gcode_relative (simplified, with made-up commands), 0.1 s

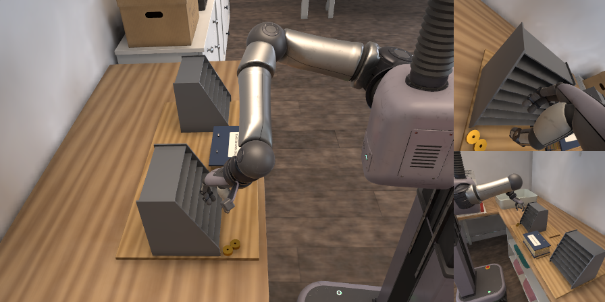R 433 70 928, 0 0 -100, 85 -53 0, 34, tips 12 16 104, 20 63 105, 5 63 105, -8 34 56. Base. Camera 291 634 1561, 15 -76 -64, -99 -15 -6

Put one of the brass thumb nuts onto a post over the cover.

G91 G1 X-1.4 Y1.0 Z-1.4 A0.1 B0.0 C-2.0 S34.4
